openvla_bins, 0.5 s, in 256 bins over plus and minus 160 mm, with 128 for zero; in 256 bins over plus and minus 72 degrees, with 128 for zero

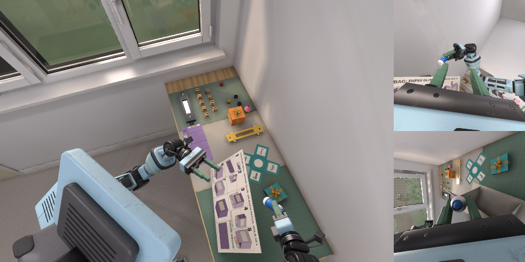R 289 280 729, 1 -43 90, 46 81 38, 31. L 58 162 766, 76 44 -49, -65 53 -54, 52. Base. Camera 1142, -6 -48 -87

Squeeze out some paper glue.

30 83 123 145 87 142 61 135 132 123 128 128 128 120 128 128 128
